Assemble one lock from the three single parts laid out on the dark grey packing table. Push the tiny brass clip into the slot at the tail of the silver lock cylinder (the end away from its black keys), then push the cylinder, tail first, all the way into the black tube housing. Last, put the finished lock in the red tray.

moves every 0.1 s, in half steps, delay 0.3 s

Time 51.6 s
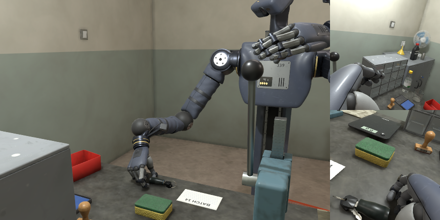C513 R487621466536591481463495407027t516517607i517576608m506543569r490541560l478540554e520590563 L564508422432557545568529567096t515512623i521394624m504394625r487393622l472396602e655551445

R505468502509502522500r500500502l500500502
R511476500514502529500m500500501
R517486495515502531500r500500501
R519490493515502531500
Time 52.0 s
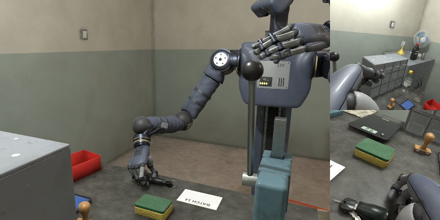C513 R487617466530594484463496407026t516518606i517575607m506544574r490540565l478539559e519589564 L564508422432557545568529567096t515512623i521394624m504394625r487393622l472396602e655551445

R519492494515502533500
R519492494515502533500
R519492494515504533500
R519494493513504533500
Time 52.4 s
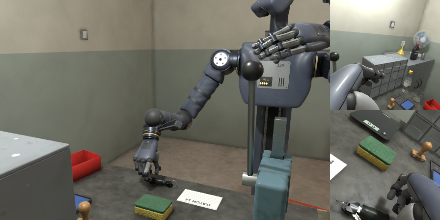C513 R489614466507600495463498407026t516518606i517575607m506544574r490540566l478539559e519589563 L564508422432557545568529567096t515512623i521394624m504394625r487393622l472396602e655551445

R519498493515502531500
R517500495515502531500
R516500496515502533500
R517502495515502533500
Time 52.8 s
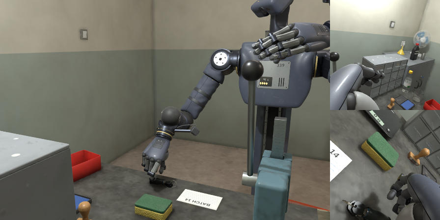C513 R493613465481598506461498408026t516518606i517575607m506544574r490540566l478539559e521590559 L564508422432557545568529567096t515512623i521394624m504394625r487393622l472396602e655551445

R517502495515502533500
R517502495515502533500
R516504496515502531500
R516504496515502531500
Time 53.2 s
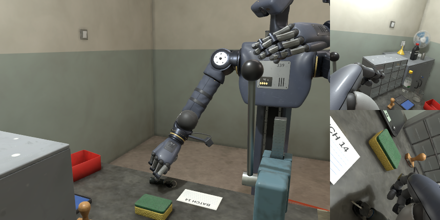C513 R495613464459589518459500409026t516518606i517575607m506544574r490540566l478539559e523590554 L564508422432557545568529567096t515512623i521394624m504394625r487393622l472396602e655551445

R514504497512502530500
R510502498510502524500
R508500499506502515500
hold
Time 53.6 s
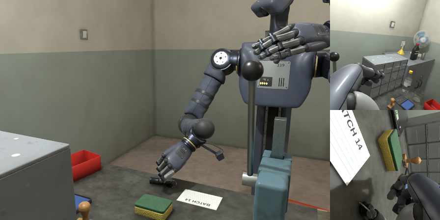C513 R498613464439574528458500409026t516518606i517575607m506544574r490540566l478539559e526591549 L564508422432557545568529567096t515512623i521394624m504394625r487393622l472396602e655551445

hold
hold
R501506502500492500500t500502500
R502512506501484502500t500506499i500494498m500500499r500500499l501500499
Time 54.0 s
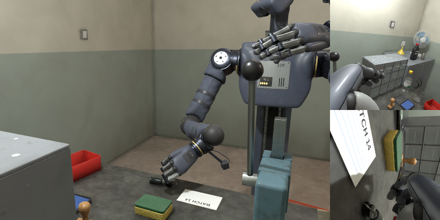C513 R499613463433567532457499410026t516518606i517575607m506544574r490540566l478539559e527591548 L564508422432557545568529567096t515512623i521394624m504394625r487393622l472396602e655551445

R503518507501480502500t500502500i500497500m500499500r500500501l501500500
R503522507501480502500t500505499i500495499m500500499r500500499
R502520506501486502500t501513497i502488496m500500497r500500498l500501498
R501516502t500499500i500498500m500501500r500500501l500500501
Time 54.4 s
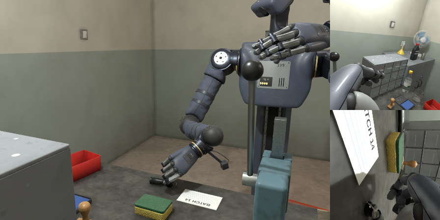C513 R499615464430566527464499407021t516522606i517572606m506544574r490540565l479539559e525591553 L564508422432557545568529567096t515512623i521394624m504394625r487393622l472396602e655551445

R500510500t500496501i499504502r500500501l500500501
Rt500493502m500500502
hold
Rt501503500i501496500
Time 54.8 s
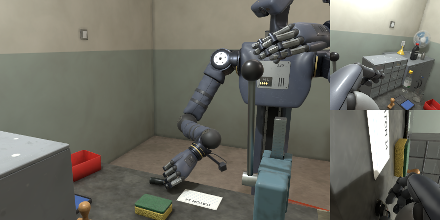C513 R499619464427566521472500404013t517527605i518566605m506544573r490540565l479539559e525591556 L564508422432557545568529567096t515512623i521394624m504394625r487393622l472396602e655551445

Rt501504500
Rt501504500i501495500
Rt500503500i500495500
Ri500495500
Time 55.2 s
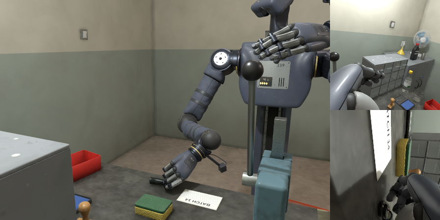C513 R500619464428566521472500404019t517523606i517571608m506544574r490540566l479539560e525591556 L564508422432557545568529567096t515512623i521394624m504394625r487393622l472396602e655551445

Rt500502500i500495500
Rt500503500i500495500
Rt500503500i500498500
Rt501503499i501496498
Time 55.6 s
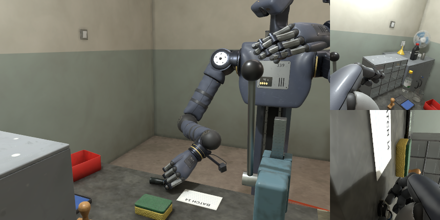C513 R500619464428566521472500404010t517528606i518563608m506544574r490540566l479539560e525591556 L564508422432557545568529567096t515512623i521394624m504394625r487393622l472396602e655551445

Rt501511495i502488493m500500498r500500498l500500498
Rt502519490i504481488m500500497r500500497
Rt502522488i504480487m500500497l501500497
Rt503523487i505478487m500500497r500500497
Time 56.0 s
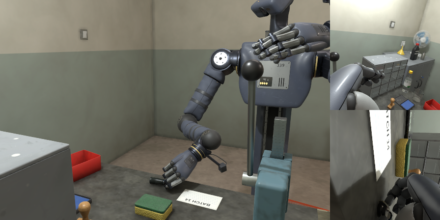C513 R500619464428566521472500404008t517530606i518562608m506544574r490540566l479539560e525591556 L564508422432557545568529567096t515512623i521394624m504394625r487393622l472396602e655551445

Rm500500497r500500497l501501497
Rt502523486m500500497
Ri505478486m500500497r500500497l500500498
Rm500500497l500500498
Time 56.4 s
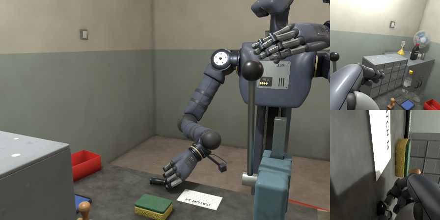C513 R500619464428566521472500404007t518530607i518561608m506544570r490540562l479539556e525591556 L564508422432557545568529567096t515512623i521394624m504394625r487393622l472396602e655551445

Ri505478485m500500497r500501497l500500498
hold
Rm500501498r500501498l500501498
Li499500500m500507500r500502500
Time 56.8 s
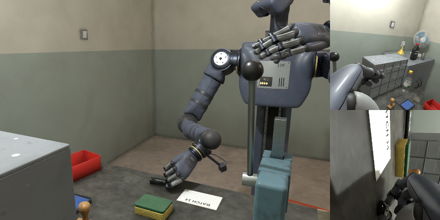C513 R500619464428566521472500404006t518531607i518561608m506544565r490541558l479540553e525591556 L564508422431557545568529567096t515512623i521394624m504394625r487393622l472396602e655551445

Li497500500m500533494r500520501l501508504
Rm500501499r500501499l500501499 Li495500500m501555473r501552487l503537506
Li495500500m502551457r502562458l507561486
Lm502528461r502542447l506554460
Rr499502499 Lm501509478r502515460l505527455
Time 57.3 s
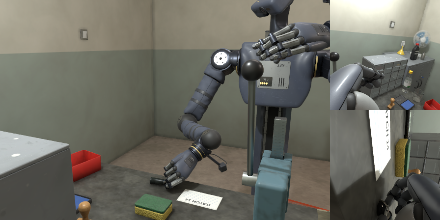C513 R500619464428566521472500404007t518531607i518561608m506545563r490541557l478541551e525591556 L564508422431557545568529567086t515512623i518395624m504428618r488418621l473408608e655551445

Lm501503491r501502486l501504473
Lm500501494r500500498l500500491
Lm500500496r500500498
R500498500499500498500 Lt500495502i500510502r500499497l500500496
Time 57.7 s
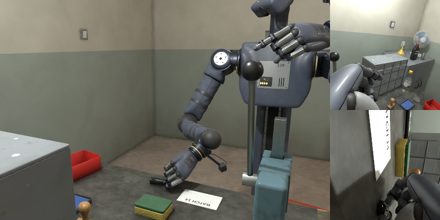C513 R500619464428566521472500404007t518531607i518561608m506545563r490543556l478542551e525591556 L564508422431557545568529567071t515512623i515395624m506457578r490460569l479462565e655551445

R502486499497502493500 Lt500488502i500517502l500499497
R501474497492504486500 Lt500489501i500516501
R502472495487506477500 Lt500488500i500511500
R502476495482508473500 L499502503t500491500i500511500
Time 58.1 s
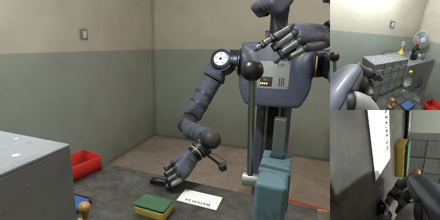C513 R500618464429568521471499404007t519531607i518561608m506545563r490543555l478542551e524591556 L564508422432557545568529567062t515507624i515404626m506457574r490460567l479461560e655551445

R502478495482510473500 L487516510502498499500t500489500i500512500
R500480496482510473500 L473532518503494497500t500489500i500510500
R499482496482508471500 L456552529505492496500t500490500
R497484497484508470500 L441568537507490495500t500491500
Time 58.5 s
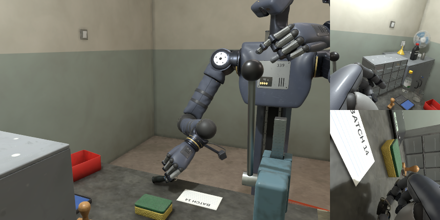C513 R501613463445582515465494406006t518532606i518561608m506545563r490543555l478542551e525591556 L563509423431557545568529567040t515494625i515420626m506457574r490460566l479461560e655552446

R495484498484508470500e497498508 L437574541506488493500t500492499i501512498m500500499r500500499l500500499
R495484498482508471500e496498510 L438574540506488493500t500499500i500501500m500499500l501500500e493526516
R496486500482508471500 L438576540508490493500t500494499i500506499e498520512
R496486500482508473500 L441580537508490493500t500501500i499494501m500500501e497516510
